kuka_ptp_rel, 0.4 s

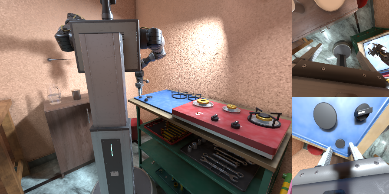R joints 80 17 -115 83 -62 -6 81, 524 -159 54, 0 0 -100, -97 24 0, 54. L joints 120 17 -118 83 -75 31 153, 584 187 392, 0 0 -100, 0 -100 0, 110. Torso joints 882. Base. Camera -816 -188 436, 95 -2 -30, -3 -100 -2

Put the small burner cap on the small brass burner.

R: PTP_REL {A1 -2.54, A2 -0.70, A3 -0.65, A4 -2.86, A5 2.02, A6 -1.17, A7 -1.85}
R: GRIP(25.2)
L: PTP_REL {A1 0.03, A2 0.08, A3 0.05, A4 0.16, A5 0.00, A6 -0.05, A7 0.09}
